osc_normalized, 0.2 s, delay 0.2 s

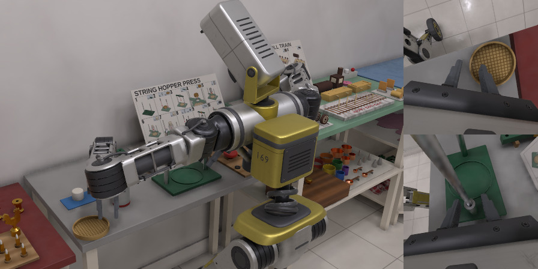R 321 -24 53, 0 74 -67, 100 0 0, 42. L 233 421 45, -23 13 -97, 50 87 0, 36. Base. Camera -841 935 854, 71 -57 -42, -62 -79 3

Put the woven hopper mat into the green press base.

[0.035, -0.146, 0.164, -0.027, 0.015, -0.131, -0.32, -0.018, 0.014, -0.069, 0.000, 0.000, 0.000, 0.35, 0.000, 0.000, 0.000]
